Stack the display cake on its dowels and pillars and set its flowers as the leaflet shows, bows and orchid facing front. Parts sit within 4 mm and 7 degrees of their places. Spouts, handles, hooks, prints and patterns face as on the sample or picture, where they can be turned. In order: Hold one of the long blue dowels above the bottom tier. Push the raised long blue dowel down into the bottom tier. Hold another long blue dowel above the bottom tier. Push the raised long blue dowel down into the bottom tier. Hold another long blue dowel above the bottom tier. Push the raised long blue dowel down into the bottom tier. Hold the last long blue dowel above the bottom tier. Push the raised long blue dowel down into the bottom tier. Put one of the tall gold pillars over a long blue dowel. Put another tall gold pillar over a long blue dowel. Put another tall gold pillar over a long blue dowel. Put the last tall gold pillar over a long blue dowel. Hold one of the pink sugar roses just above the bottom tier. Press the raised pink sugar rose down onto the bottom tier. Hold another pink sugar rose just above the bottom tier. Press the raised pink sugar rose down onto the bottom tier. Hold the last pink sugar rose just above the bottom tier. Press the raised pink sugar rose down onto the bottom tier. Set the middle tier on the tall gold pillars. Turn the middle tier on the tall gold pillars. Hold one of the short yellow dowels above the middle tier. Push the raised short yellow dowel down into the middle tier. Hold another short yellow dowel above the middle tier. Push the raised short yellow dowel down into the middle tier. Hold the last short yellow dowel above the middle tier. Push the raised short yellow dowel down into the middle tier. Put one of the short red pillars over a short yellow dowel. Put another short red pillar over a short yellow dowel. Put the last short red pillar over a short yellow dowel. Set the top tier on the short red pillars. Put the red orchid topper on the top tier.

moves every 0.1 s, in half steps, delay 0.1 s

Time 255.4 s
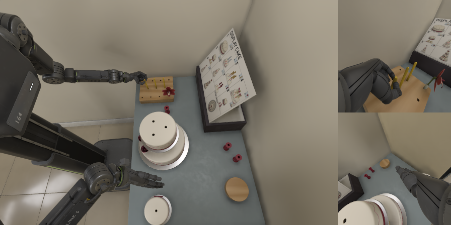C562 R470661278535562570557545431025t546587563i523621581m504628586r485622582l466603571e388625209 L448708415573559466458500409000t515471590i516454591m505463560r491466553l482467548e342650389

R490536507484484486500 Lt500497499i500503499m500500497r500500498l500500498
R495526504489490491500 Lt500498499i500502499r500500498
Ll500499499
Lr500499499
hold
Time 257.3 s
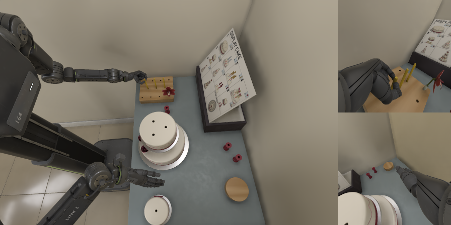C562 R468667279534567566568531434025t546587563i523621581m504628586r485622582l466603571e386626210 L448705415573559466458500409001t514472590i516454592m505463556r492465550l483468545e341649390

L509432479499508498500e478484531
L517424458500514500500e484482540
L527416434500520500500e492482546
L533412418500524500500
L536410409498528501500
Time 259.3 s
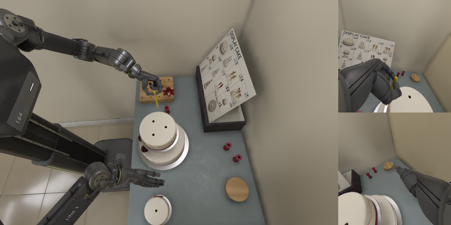C562 R468667279534567566568531434025t546587563i523621581m504628586r485622582l466603571e386627210 L475642344523559423405496469001t514472590i516454592m505463556r492465550l483468545e386638411

L533506391500522500500
L526512416499516498500
L515510450499510498500
hold
L501500496
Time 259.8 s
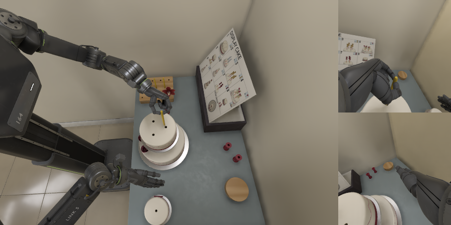C562 R468667279534567566568531434025t546587563i523621581m504628586r485622582l466603571e386627210 L483642320508559420401495486001t514472590i516454592m505463556r492465550l483468545e399638397

hold
hold
R498500501
hold
hold
L499508502498500499500
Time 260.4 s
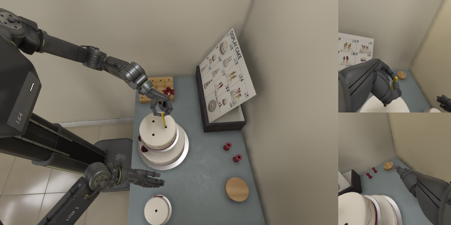C562 R468667279534567566568531434025t546587563i523621581m504628586r485622582l466603571e386627210 L484642319508559419401495487001t514472590i516454592m505463556r492465550l483468545e400638397

L499518502
L499524502496500499500e495502504
L499522502
L499516502
hold
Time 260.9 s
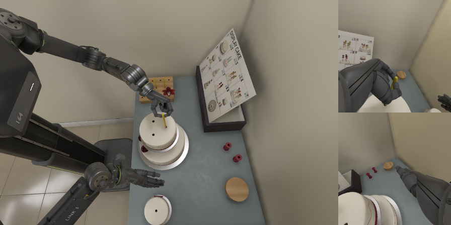C562 R468667279534567566568531434025t546587563i523621581m504628586r485622582l466603571e386627210 L484645319508557418401496487001t514472590i516454592m505463556r492465550l483468545e399638397

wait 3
Lt500499500i500501500l499500500
Lt499500500i500501500l500500501
Lt500501500i500499500l501500500
Lt500502500i500498500l501500500
Lt500502500i500497500
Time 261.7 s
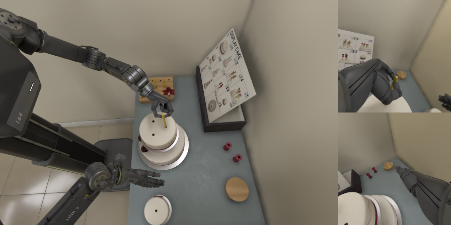C562 R468667279534567566568531434025t546587563i523621581m504628586r485622582l466603571e386627210 L484646319508557418401496487002t515473590i516454591m505463556r492465550l483468546e399638397

Lt500503500i500497500
Lt499507500i498490500m500500503r500500502l500500501
Lt499505500m500500504r500501503
Lt500502501m500500505r500501504l500499503
Li500498500
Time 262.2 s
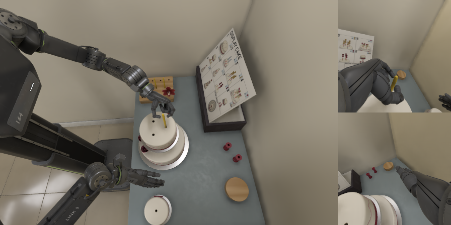C562 R468667279534567566568531434025t546587563i523621581m504628586r485622582l466603571e386627210 L484646319508557418401496487013t514480590i514445592m505463558r492465552l483468546e399638397

R498490501498498499500 L496488501t500499500m500500502l500500502
R498474501495494495500 L496468501m500500501r500500501
R502454493490490493500 L497454503m500500501l500500501
R514440484485486490500 L496450507500498500500
R527426471479482485500 L493468525500494500500
